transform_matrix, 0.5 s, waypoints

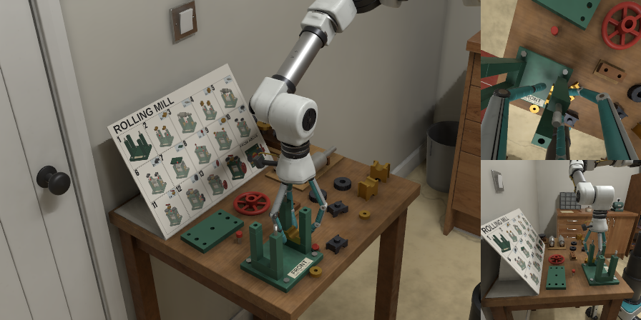R 463 -18 56, -1 3 -100, -49 -87 -2, 41, tips 0 -42 200, 14 8 200, -19 11 200. Base. Camera 198 1083 972, 28 -79 -54, -95 -30 -6
matrix: 0.873 -0.488 -0.010 0.463 -0.488 -0.873 0.026 -0.018 -0.022 -0.018 -1.000 0.056; gripper: 0.041; thumb: 0.000 -0.042 0.200; index: 0.014 0.008 0.200; middle: -0.019 0.011 0.200
base: 0.000 0.000 0.000

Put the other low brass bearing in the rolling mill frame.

matrix: 0.987 -0.157 0.041 0.464 -0.159 -0.986 0.054 -0.039 0.032 -0.059 -0.998 0.121; gripper: 0.040
base: 0.000 0.001 0.000
